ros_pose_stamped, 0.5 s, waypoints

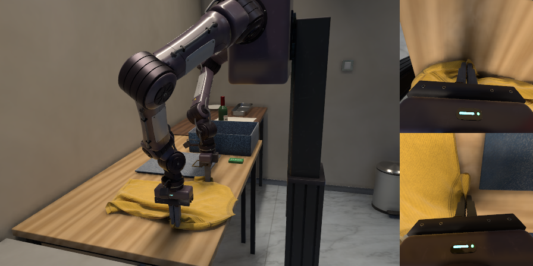R 267 -100 805, 0 0 -100, 11 -99 0, 3. L 272 241 806, 0 0 -100, 100 5 0, 2. Base. Camera -80 1010 1333, 31 -91 -27, -95 -31 -4
right_pose: {position: {x: 0.2675, y: -0.0998, z: 0.8052}, orientation: {x: -0.998, y: -0.055, z: -0.001, w: 0.002}}
right_gripper: {position: 0.0032}
left_pose: {position: {x: 0.2719, y: 0.2410, z: 0.8056}, orientation: {x: -0.690, y: -0.724, z: 0.000, w: 0.001}}
left_gripper: {position: 0.0023}
base: {forward: 0.0000, left: 0.0000, turn_left: 0.000}

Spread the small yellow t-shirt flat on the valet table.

right_pose: {position: {x: 0.2680, y: -0.1080, z: 0.8213}, orientation: {x: -0.997, y: -0.079, z: 0.003, w: -0.001}}
right_gripper: {position: 0.0003}
left_pose: {position: {x: 0.2678, y: 0.2495, z: 0.8225}, orientation: {x: -0.656, y: -0.754, z: -0.003, w: 0.001}}
left_gripper: {position: 0.0000}
